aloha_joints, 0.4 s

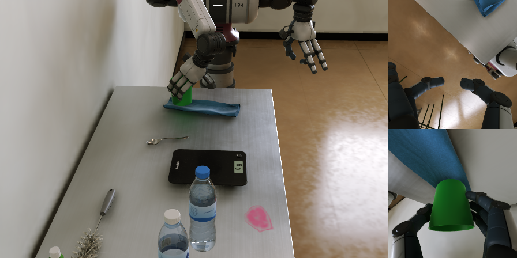R joints 129 -12 25 76 -28 -81 75, 508 -109 970, -31 -43 -85, 82 -57 -1, 68, tips 0 -46 145, 23 34 146, 0 40 147, -23 37 147. L joints 157 32 22 106 -43 -63 66, 500 280 1078, -1 -1 -100, -81 -59 1, 27, tips 0 23 129, 23 -102 129, 0 -22 130, -23 -103 129. Torso joints 207. Camera 2088 52 1748, -86 -7 -51, -7 100 -1
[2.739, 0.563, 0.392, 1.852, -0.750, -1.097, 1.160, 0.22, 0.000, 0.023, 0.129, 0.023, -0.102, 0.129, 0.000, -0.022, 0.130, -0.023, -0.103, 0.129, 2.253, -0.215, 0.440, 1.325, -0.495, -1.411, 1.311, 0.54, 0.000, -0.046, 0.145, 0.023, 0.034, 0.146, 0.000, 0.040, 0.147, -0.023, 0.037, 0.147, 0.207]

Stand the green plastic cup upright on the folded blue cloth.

[2.737, 0.562, 0.392, 1.852, -0.750, -1.096, 1.160, 0.22, 0.000, 0.023, 0.129, 0.023, -0.102, 0.130, 0.000, -0.022, 0.130, -0.023, -0.103, 0.129, 2.246, -0.214, 0.440, 1.328, -0.501, -1.402, 1.316, 0.43, 0.000, -0.037, 0.145, 0.023, 0.032, 0.145, 0.000, 0.033, 0.146, -0.023, 0.032, 0.146, 0.207]
